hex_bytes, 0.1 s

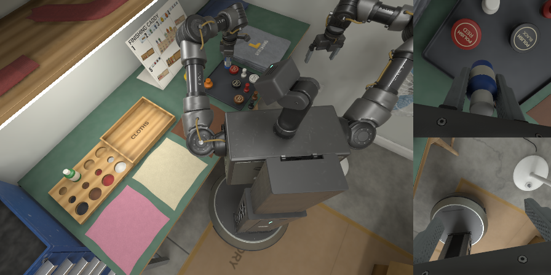R 499 763 796, 0 100 0, 99 0 14, 110. L 79 839 872, 0 100 0, -10 0 -99, 33. Base. Camera 958, -4 89 45, 100 4 0

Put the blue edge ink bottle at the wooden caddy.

7FB8027FF800800800000800800800800800800C0C804803860
